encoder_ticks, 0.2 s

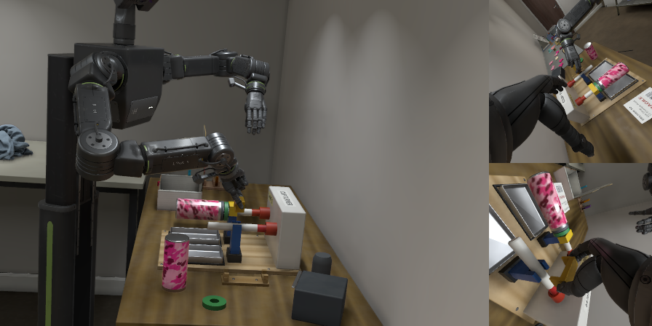R joints 36 52 -47 107 89 -58 -86, 481 -143 175, 46 18 -87, -35 94 1, 45, tips 12 11 104, 19 69 105, 4 69 105, -8 36 47, -18 35 43. L joints 100 64 -96 123 105 -55 -13, 422 140 330, -4 0 -100, -34 94 1, 81, tips 12 21 98, 18 -99 98, 3 -100 100, -11 -100 96, -23 -96 80. Torso joints 840. Base. Camera 844 -1643 624, -23 95 -22, 96 25 9
2455,2634,1515,3270,3061,1388,1072,45,12,11,104,19,69,105,4,69,105,-8,36,47,-18,35,43,3188,2771,953,3448,3246,1428,1896,81,12,21,98,18,-99,98,3,-100,100,-11,-100,96,-23,-96,80,840,0,0,2048

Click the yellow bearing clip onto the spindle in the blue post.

2427,2631,1511,3246,3054,1414,1038,31,17,57,85,17,44,99,4,43,96,-9,35,47,-18,35,43,3188,2771,953,3447,3246,1427,1896,81,12,21,98,18,-99,98,3,-100,100,-11,-100,96,-24,-97,79,840,0,0,2048
